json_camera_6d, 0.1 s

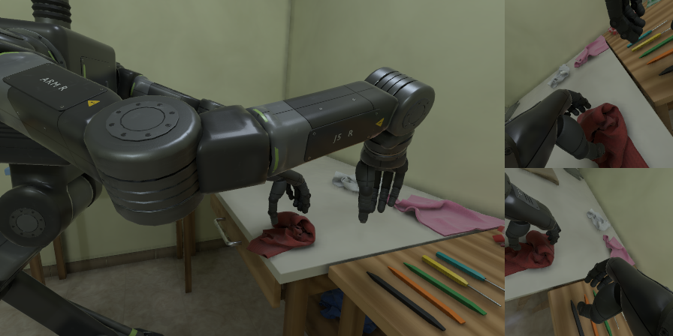R 204 75 519, -4 96 26, 41 -23 88, 37, tips 15 21 124, 21 73 125, 4 73 125, -12 73 122, -28 75 109. L 86 105 664, 8 94 33, -84 24 -49, 70, tips 16 -5 124, 21 -90 126, 4 -90 126, -12 -90 122, -28 -90 109. Base. Camera 1139, 4 -96 -26
{"right": {"position": [0.204, 0.075, 0.519], "rotation": [-0.910, -0.143, 0.390, 0.413, -0.226, 0.882], "gripper": 0.037, "thumb": [0.015, 0.021, 0.124], "index": [0.021, 0.073, 0.125], "middle": [0.004, 0.073, 0.125], "ring": [-0.012, 0.073, 0.122], "little": [-0.028, 0.075, 0.109]}, "left": {"position": [0.086, 0.105, 0.664], "rotation": [0.536, 0.238, -0.810, -0.841, 0.237, -0.487], "gripper": 0.070, "thumb": [0.016, -0.005, 0.124], "index": [0.021, -0.090, 0.126], "middle": [0.004, -0.090, 0.126], "ring": [-0.012, -0.090, 0.122], "little": [-0.028, -0.090, 0.109]}, "base": [0.000, 0.000, 0.000]}

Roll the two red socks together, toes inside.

{"right": {"position": [0.204, 0.075, 0.519], "rotation": [-0.910, -0.143, 0.390, 0.413, -0.226, 0.882], "gripper": 0.037, "thumb": [0.015, 0.021, 0.124], "index": [0.021, 0.073, 0.125], "middle": [0.004, 0.072, 0.125], "ring": [-0.012, 0.072, 0.121], "little": [-0.027, 0.076, 0.109]}, "left": {"position": [0.067, 0.109, 0.650], "rotation": [0.558, 0.239, -0.795, -0.828, 0.226, -0.513], "gripper": 0.050, "thumb": [0.015, -0.016, 0.124], "index": [0.021, -0.079, 0.126], "middle": [0.004, -0.078, 0.126], "ring": [-0.012, -0.079, 0.122], "little": [-0.028, -0.079, 0.109]}, "base": [0.000, 0.000, 0.000]}
